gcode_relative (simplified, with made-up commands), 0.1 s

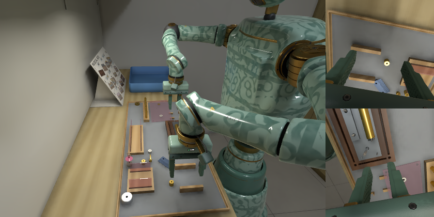R 372 -81 130, 0 1 -100, 100 -1 0, 27. L 401 315 131, -1 0 -100, 100 -4 -1, 76. Base. Camera 528 704 570, -11 -86 -49, -99 11 3

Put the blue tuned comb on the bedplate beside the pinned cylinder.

T1 G91 G1 X2.3 Y-23.9 Z0.9
T2 G91 G1 X5.3 Y-17.8 Z-7.5 A0.0 B0.0 C-4.9 S75.7
